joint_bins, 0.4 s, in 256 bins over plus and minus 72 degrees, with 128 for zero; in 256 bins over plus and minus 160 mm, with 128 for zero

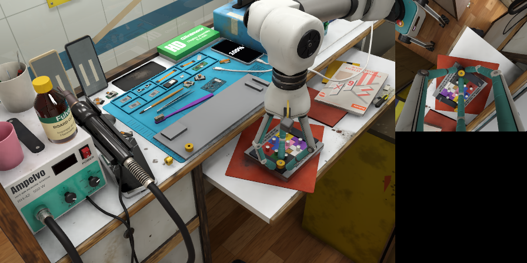R joints 122 26 -85 104 -82 96 -107, 546 8 752, 0 0 -100, 100 8 0, 24, tips 0 -18 199, 16 9 200, -16 9 199. Torso joints 76. Base. Camera 235 498 1339, 57 -49 -65, -70 -71 -8

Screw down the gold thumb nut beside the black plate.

125 127 131 128 126 130 52 35 128 128 128 128 128 128 128 128 128 128 128 128 128
